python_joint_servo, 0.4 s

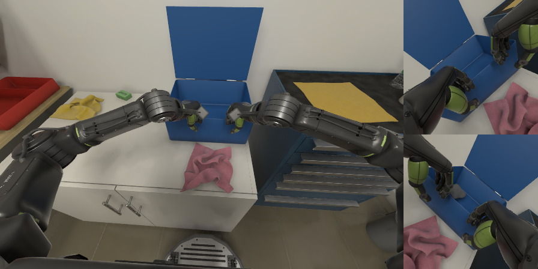R joints 74 46 -75 119 47 -66 62, 499 -86 179, 11 19 -98, 95 28 16, 24, tips 15 26 124, 21 65 125, 4 67 125, -12 65 122, -27 68 109. L joints 67 35 -67 115 42 -73 60, 504 40 177, 11 -19 -98, -95 28 -16, 24, tips 15 -27 124, 21 -65 125, 4 -66 125, -12 -65 122, -28 -69 110. Torso joints 396. Base. Head 3 49. Camera 100 3 582, 66 3 -75, 5 -100 0
right.servo_j([1.294, 0.797, -1.316, 2.069, 0.823, -1.144, 1.084])
right.gripper.move(0.024)
right.move_thumb(0.015, 0.026, 0.124)
right.move_index(0.021, 0.065, 0.125)
right.move_middle(0.004, 0.067, 0.125)
right.move_ring(-0.012, 0.065, 0.122)
right.move_little(-0.027, 0.068, 0.109)
left.servo_j([1.171, 0.618, -1.176, 2.009, 0.727, -1.280, 1.055])
left.gripper.move(0.024)
left.move_thumb(0.015, -0.027, 0.124)
left.move_index(0.021, -0.065, 0.125)
left.move_middle(0.004, -0.066, 0.125)
left.move_ring(-0.012, -0.065, 0.122)
left.move_little(-0.028, -0.069, 0.110)
torso.move(0.396)
base.move(0.000, 0.000, 0.000)
head.move(0.049, 0.850)

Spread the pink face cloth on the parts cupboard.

right.servo_j([1.036, 0.822, -1.406, 2.098, 0.278, -0.976, 1.255])
right.gripper.move(0.010)
right.move_thumb(0.015, 0.036, 0.123)
right.move_index(0.021, 0.059, 0.125)
right.move_middle(0.004, 0.060, 0.125)
right.move_ring(-0.012, 0.060, 0.122)
right.move_little(-0.027, 0.062, 0.109)
left.servo_j([0.930, 0.633, -1.274, 2.015, 0.247, -1.084, 1.157])
left.gripper.move(0.010)
left.move_thumb(0.015, -0.036, 0.123)
left.move_index(0.021, -0.058, 0.125)
left.move_middle(0.004, -0.060, 0.125)
left.move_ring(-0.012, -0.060, 0.122)
left.move_little(-0.028, -0.062, 0.110)
head.move(0.048, 0.850)
